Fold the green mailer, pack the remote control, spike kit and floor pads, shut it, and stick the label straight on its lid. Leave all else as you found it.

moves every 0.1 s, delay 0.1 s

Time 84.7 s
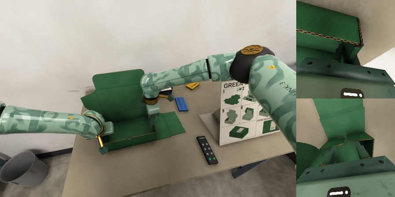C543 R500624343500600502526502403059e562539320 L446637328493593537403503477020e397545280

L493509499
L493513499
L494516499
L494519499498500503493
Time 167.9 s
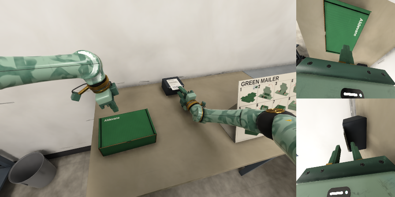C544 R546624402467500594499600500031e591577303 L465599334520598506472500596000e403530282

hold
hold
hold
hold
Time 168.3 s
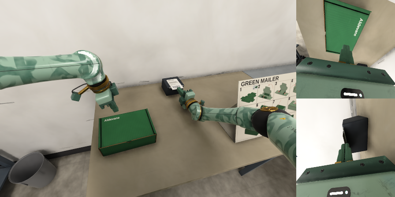C544 R545624404467500594500600500000e590577303 L465599334520598506472500596000e403530282

R501498497
R502495494
R502489490
R501482488
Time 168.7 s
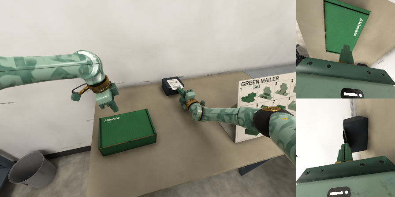C544 R546623403467500594500600500000e592576303 L465599334520598506472500596000e403530282

R498474486
R492469483
R478476476500499500500
R466487469e504497498
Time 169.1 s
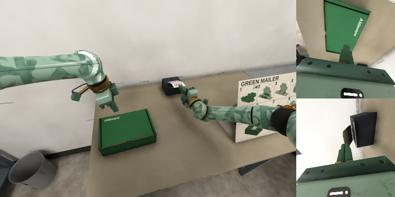C544 R545614397468500595500600500000e601571300 L465599334520598506472500596000e403530282

R460494465e497503500
R459497465501499500500e493509501
R459499464e490513501
R460499464e487514502
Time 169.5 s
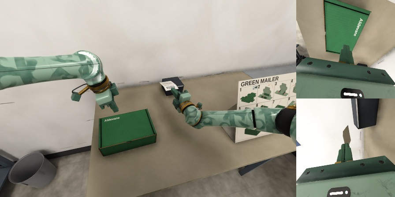C544 R529610383466501594500600500000e601572299 L465599334520598506472500596000e403530282

R461499464
R461499462
R463499461
R465499460500499500500e481519499
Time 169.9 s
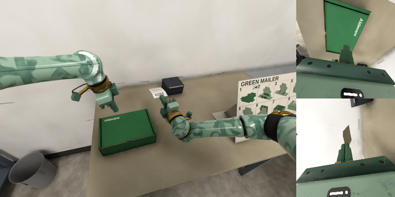C544 R512610367466500594500600500000e595579300 L465599334520598506472500596000e403530282

R466499459e480519498
R466500458e477522495
R467499458e475524493
R467499457501499501500e473525491
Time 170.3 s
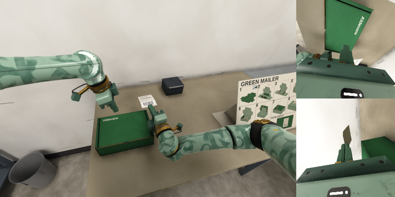C544 R498610350465501594501600500000e586587298 L465599334520598506472500596000e403530282

R468499457e472526489
R469499459e470524487
R472500464
R478500471500500500500
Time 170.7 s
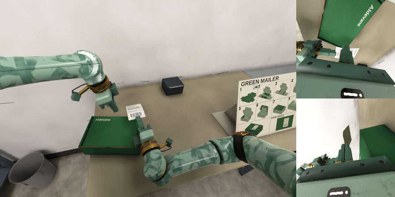C544 R484609331464500593500600500000e574598294 L465599334520598506472500596000e403530282

R487500483
R496499494
hold
hold
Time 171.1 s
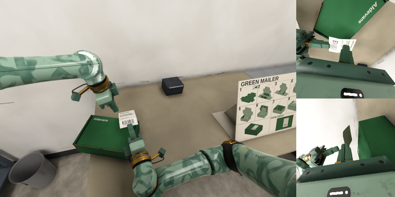C544 R478610323464500593500600500000e568603290 L465599334520598506472500596000e403530282

hold
hold
R500500500
hold
R500500500
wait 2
R501492499 L482503497500504500515
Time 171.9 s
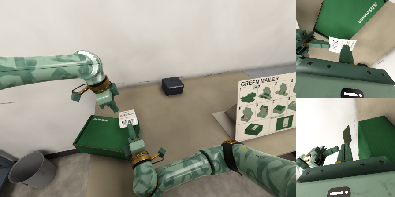C544 R478610324464500593500600500000e568603290 L465599334520598506472500596000e403530282

R502485498 L463507495500508500532
R501482498 L452509493500511500500
R502483498 L450510493500512500518e471508480
R502489499 L451510492500513500500e474510481
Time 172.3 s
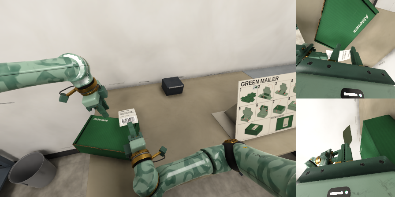C544 R479605323464500593500600500000e569602291 L452602333521598504482500598032e394533277

L451509493500513501517e476511480
L450510493500512501500e478511480
L451512493500511500513e482510483
L456521493499511500500
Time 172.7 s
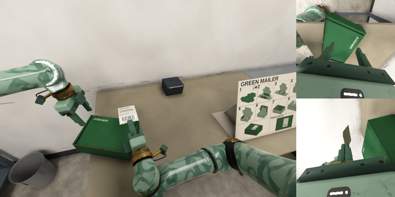C544 R479602323464500593500600500000e569602291 L431606330521598500501499600067e384538268

L466529494500509501500
L481540495500506501500
L494546497
L502543499
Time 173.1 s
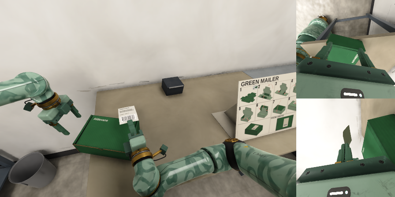C544 R479602323464500593500600500000e569602291 L416618327521598497514500599080e380545264

L506534500501500501503
L512519498
L517507496500498500500
L519500493500493500500
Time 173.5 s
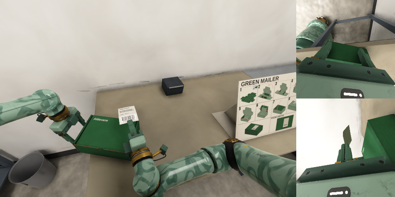C544 R479602323464500593500600500000e569602291 L418633327521598497515500599083e382554265

L520499491500489500500
L521499489501487500500e498493500
L523499489501486499500
L525499491500486499500
